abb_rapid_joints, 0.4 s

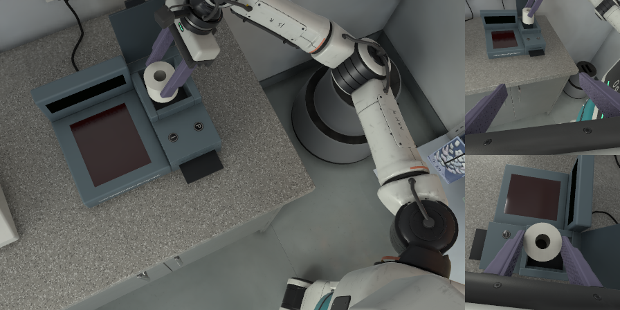R joints 76 61 -47 75 -89 93 -33, 572 -400 186, 35 35 -87, 71 -71 0, 62. L joints 73 47 -12 144 -68 88 48, 270 73 328, 30 -76 -58, -82 -51 25, 128. Torso joints 390. Camera 330 -22 1059, 6 -30 -95, -94 -33 5
T_ROB_R: MoveAbsJ [76.1,60.7,-47.0,74.6,-88.7,93.1,-32.8], vmax, fine, tool0;
T_ROB_R: g_MoveTo 62.5;
T_ROB_L: MoveAbsJ [72.9,46.9,-11.9,144.0,-68.3,88.2,48.0], vmax, fine, tool0;
T_ROB_L: g_MoveTo 128.0;
Set_torso [390.1];

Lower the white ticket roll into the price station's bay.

T_ROB_R: MoveAbsJ [76.4,60.0,-47.3,68.6,-89.5,93.0,-38.5], vmax, fine, tool0;
T_ROB_R: g_MoveTo 52.7;
T_ROB_L: MoveAbsJ [72.8,46.9,-11.8,144.0,-68.2,88.2,48.0], vmax, fine, tool0;
